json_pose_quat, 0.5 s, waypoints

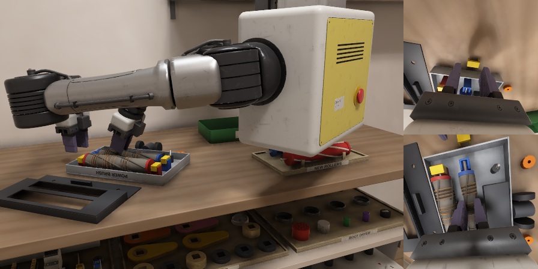R 464 198 69, 40 15 -90, 36 -93 0, 17. L 605 255 56, 1 -1 -100, 37 -93 1, 39. Base. Camera -332 734 352, 64 -72 -27, -75 -66 -3
{"right": {"position": [0.464, 0.198, 0.069], "rotation": [0.040, -0.959, -0.179, -0.217], "gripper": 0.017}, "left": {"position": [0.605, 0.255, 0.056], "rotation": [0.005, 0.982, 0.186, 0.002], "gripper": 0.039}, "base": [0.000, 0.000, 0.000]}

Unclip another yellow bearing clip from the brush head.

{"right": {"position": [0.463, 0.198, 0.056], "gripper": 0.016}, "left": {"position": [0.533, 0.285, 0.054], "rotation": [0.004, 0.982, 0.187, 0.000]}, "base": [0.000, 0.000, -0.001]}
